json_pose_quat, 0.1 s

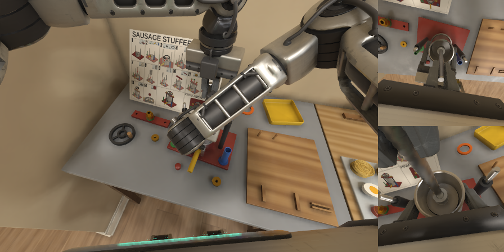R 417 -81 141, 68 -34 -65, -44 -90 0, 80. L 411 -79 262, 1 0 -100, -44 -90 0, 12. Base. Head -4 54. Camera 114 -5 530, 59 -4 -81, -7 -100 0
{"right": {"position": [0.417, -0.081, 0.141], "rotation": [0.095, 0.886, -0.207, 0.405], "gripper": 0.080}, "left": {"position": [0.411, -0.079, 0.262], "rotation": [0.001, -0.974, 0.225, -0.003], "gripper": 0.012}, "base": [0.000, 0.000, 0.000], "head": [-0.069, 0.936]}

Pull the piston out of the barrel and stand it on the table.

{"right": {"position": [0.416, -0.083, 0.133], "rotation": [0.095, 0.887, -0.208, 0.400], "gripper": 0.069}, "left": {"position": [0.411, -0.079, 0.295], "gripper": 0.000}}
